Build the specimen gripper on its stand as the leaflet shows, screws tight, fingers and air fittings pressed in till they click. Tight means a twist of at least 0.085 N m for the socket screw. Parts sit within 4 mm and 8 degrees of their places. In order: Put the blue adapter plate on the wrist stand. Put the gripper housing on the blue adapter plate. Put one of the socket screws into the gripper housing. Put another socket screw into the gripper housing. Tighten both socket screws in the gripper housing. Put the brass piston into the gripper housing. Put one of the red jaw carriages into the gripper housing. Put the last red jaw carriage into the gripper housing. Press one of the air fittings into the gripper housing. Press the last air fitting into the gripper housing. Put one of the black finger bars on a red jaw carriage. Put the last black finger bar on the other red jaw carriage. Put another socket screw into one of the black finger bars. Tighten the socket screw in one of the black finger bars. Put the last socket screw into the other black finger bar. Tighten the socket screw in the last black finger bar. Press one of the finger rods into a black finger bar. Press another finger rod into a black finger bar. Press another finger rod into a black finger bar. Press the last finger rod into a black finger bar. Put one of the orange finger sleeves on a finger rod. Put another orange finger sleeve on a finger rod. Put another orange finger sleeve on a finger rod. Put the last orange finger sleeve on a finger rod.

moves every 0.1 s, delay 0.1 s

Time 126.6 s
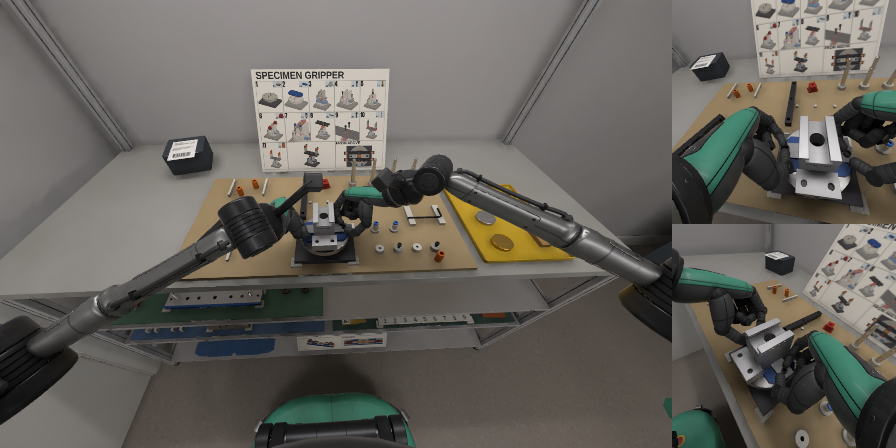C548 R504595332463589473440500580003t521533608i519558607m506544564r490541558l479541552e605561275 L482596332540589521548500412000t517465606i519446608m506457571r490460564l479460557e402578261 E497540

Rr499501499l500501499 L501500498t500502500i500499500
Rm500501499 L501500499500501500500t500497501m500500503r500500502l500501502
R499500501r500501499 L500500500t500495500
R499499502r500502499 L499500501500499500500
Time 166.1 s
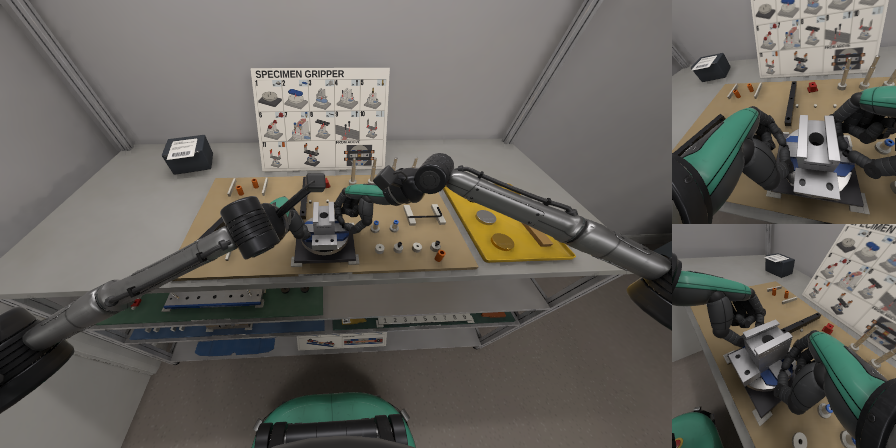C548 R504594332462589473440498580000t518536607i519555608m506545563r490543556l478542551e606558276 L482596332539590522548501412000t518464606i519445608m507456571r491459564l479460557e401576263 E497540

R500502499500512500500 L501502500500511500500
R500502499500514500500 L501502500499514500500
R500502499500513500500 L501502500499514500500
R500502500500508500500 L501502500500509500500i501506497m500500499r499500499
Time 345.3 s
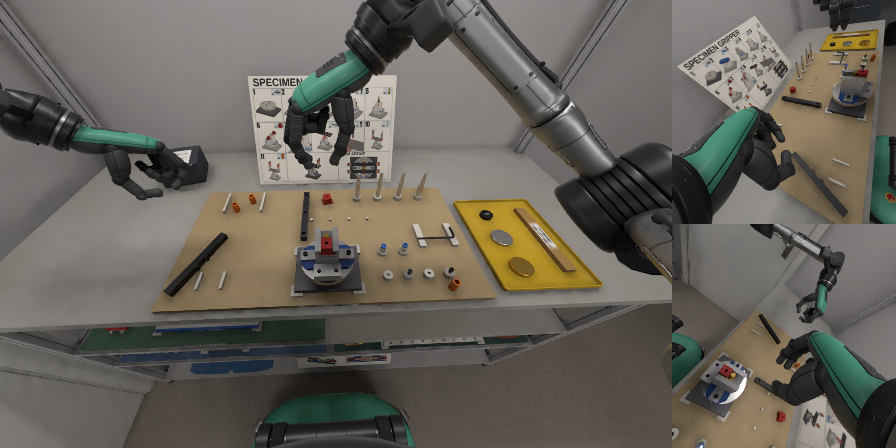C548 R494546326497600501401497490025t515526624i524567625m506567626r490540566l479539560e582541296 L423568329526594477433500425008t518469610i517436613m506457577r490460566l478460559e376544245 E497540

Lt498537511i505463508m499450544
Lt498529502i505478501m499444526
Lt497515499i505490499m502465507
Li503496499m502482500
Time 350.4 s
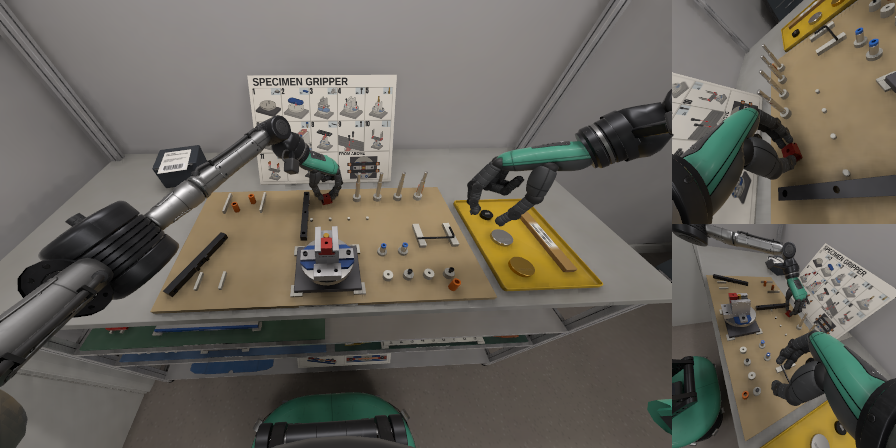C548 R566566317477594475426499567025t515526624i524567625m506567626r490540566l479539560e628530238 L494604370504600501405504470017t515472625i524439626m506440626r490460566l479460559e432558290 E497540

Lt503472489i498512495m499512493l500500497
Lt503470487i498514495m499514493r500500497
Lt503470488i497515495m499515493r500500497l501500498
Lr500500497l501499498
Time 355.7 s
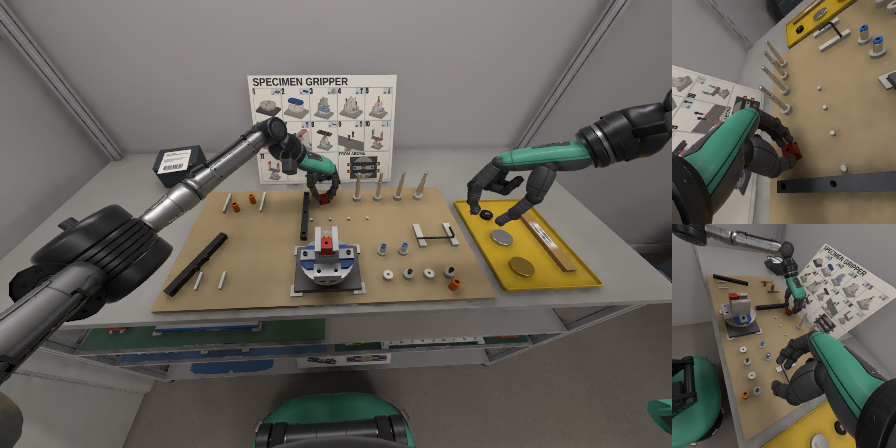C548 R566566317477594475426499567025t515526624i524567625m506567626r490540566l479539560e628530238 L492604370504600501406504466018t515471625i524438626m506438626r490460566l478461559e430559289 E497540

Lt502478493i498510496m500507496r500500497l501500497
L500498500t503474491i498513496m499511496
L500493500r500500497l501499497
L500488500r500500497
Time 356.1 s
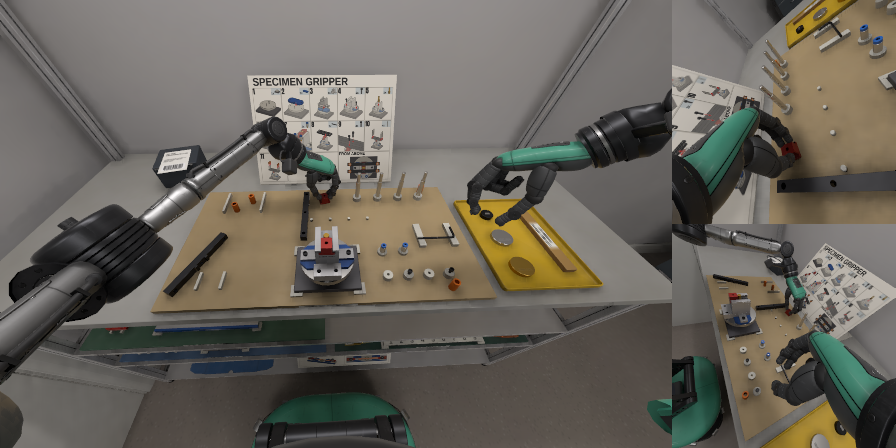C548 R566566317477594475426500567025t515526624i524567625m506567626r490540566l479539560e628530238 L492604370504600501406504466015t515468624i524439626m506438625r491460563l479461557e430558289 E497540

L500487500i498513495m500511495l500500498
L500488500r500500497l500500498
L500493500
L500497500r499500497l500499498
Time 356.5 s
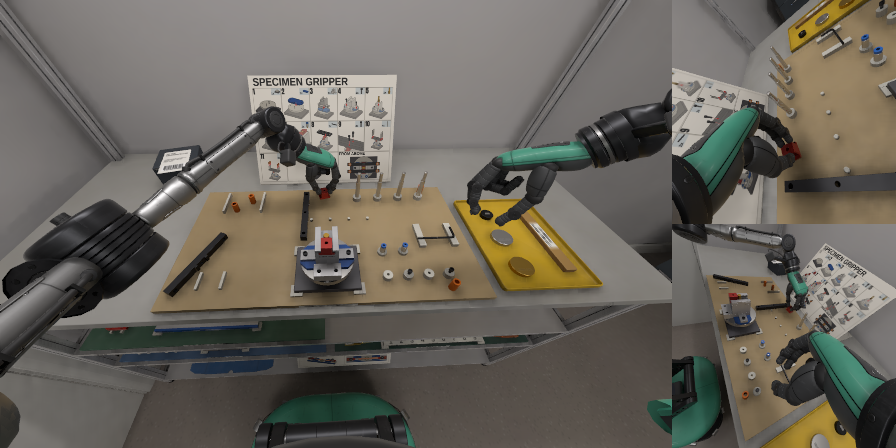C548 R566566317477594475426499567025t515526624i524567625m506567626r490540566l479539560e628530238 L492598370504600502406504466015t515468624i524439625m506438625r491460560l479460554e430557290 E497540

hold
hold
L500490499r500499499l500499498
L500479499
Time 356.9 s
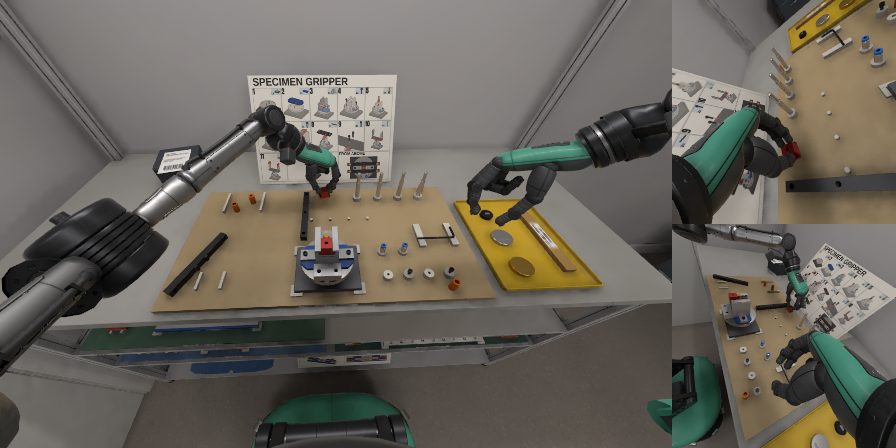C548 R566566317477594475426500567025t515526624i524567625m506567626r490540566l479539560e628530238 L492598370504600501406504466015t515468624i524439625m506438625r490460558l478459552e430556290 E497540

L500466500
L500458500r500499499
L499452500
L499450500
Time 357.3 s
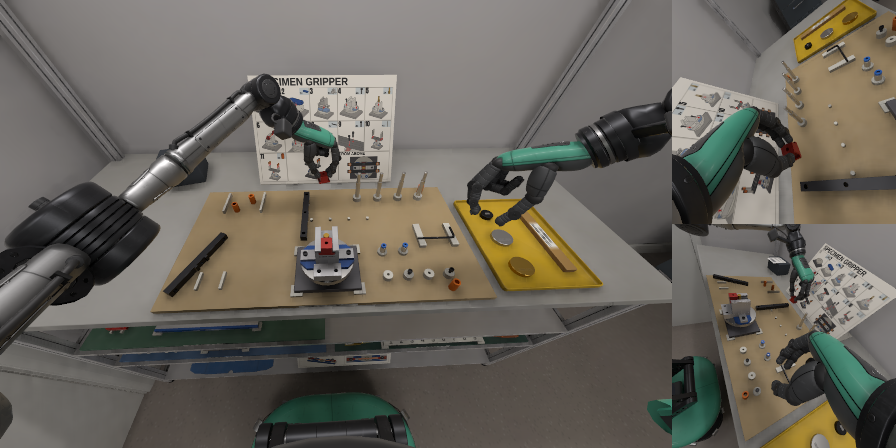C548 R566566317477594475426499567025t515526624i524567625m506567626r490540566l479539560e628530238 L491583371504600502406504466015t515468624i524439625m506438625r490459557l478458551e429552291 E497540

L500449500r500498499e502473505
L500450500
L500452500
L500455499
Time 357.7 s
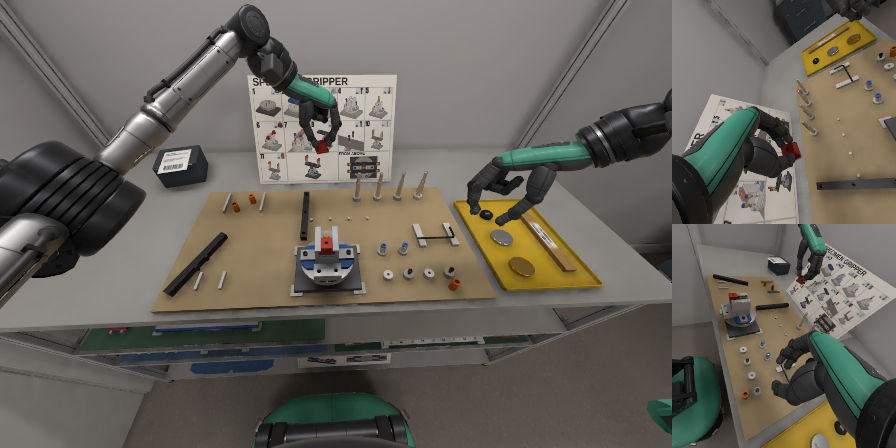C548 R566566317477594475426500567025t515526624i524567625m506567626r490540566l479539560e628530238 L491561371504600501406504466015t515468624i524439625m506438625r490457556l478458551e430541294 E497540

L500465499
L500477500
L500488500
hold
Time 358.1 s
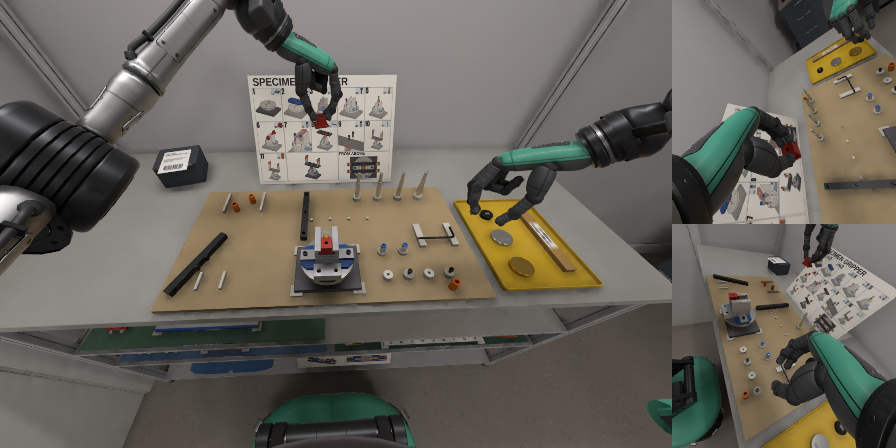C548 R566566317477594475426499567025t515526624i524567625m506567626r490540566l479539560e628530238 L491548371504600501406505466015t515468624i524439625m506438625r490457556l478458551e433532295 E497540

hold
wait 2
B499500500
B490501500
B476501501
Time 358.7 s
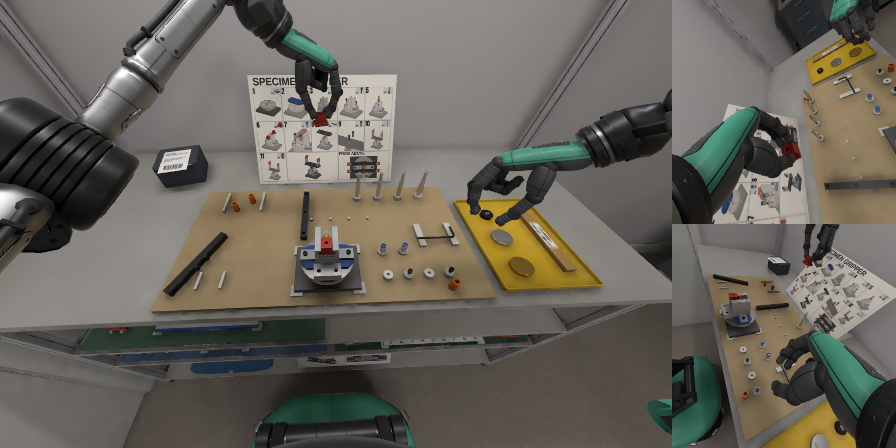C548 R566566317477594475426500567025t515526624i524567625m506567626r490540566l479539560e628530238 L491548370504600501406504466015t515468624i524439625m506438625r490457556l478458551e433531295 E497540

B464502501
B461502501
L500496495 B468502500
B483501500
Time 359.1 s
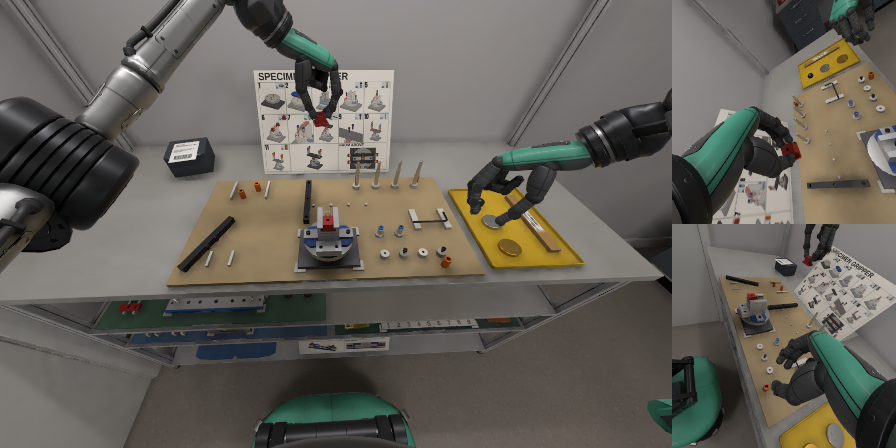C548 R566566317477594476426499567025t515526624i524567625m506567626r490540566l479539560e628530241 L492547371504600502406505466015t515468624i524439625m506438625r490457556l478458551e434532298 E497540

hold
hold
hold
hold
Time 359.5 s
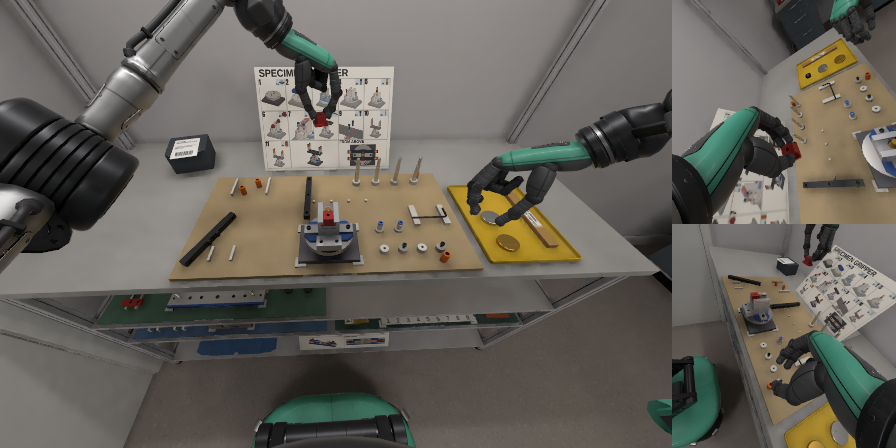C549 R566567317477594475426500567025t515526624i524567625m506567626r490540566l479539560e628530236 L491548370504600501406504466015t515468624i524439625m506438625r490457556l478458551e433531293 E497540

hold
hold
hold
hold
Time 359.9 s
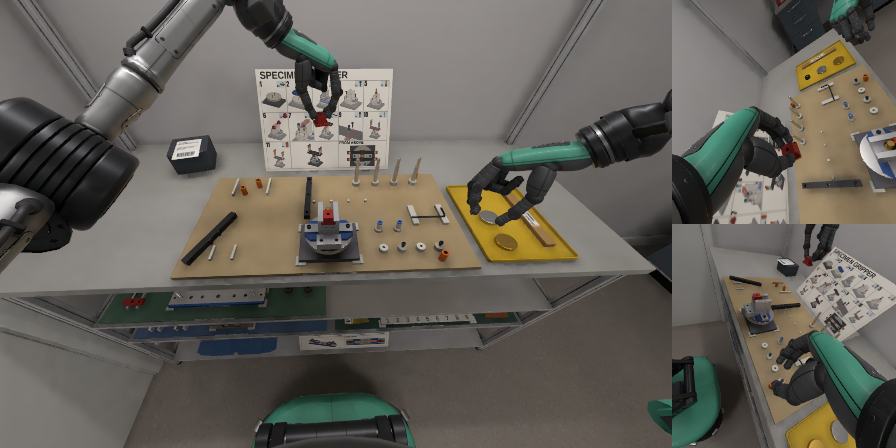C548 R566566317477594476426499567025t515526624i524567625m506567626r490540566l479539560e628530238 L491547371504600502406505466015t515468624i524439625m506438625r490457556l478458551e433531295 E497540

hold
L501506491500501500500
L502514483500503500500
L503524476500504500500
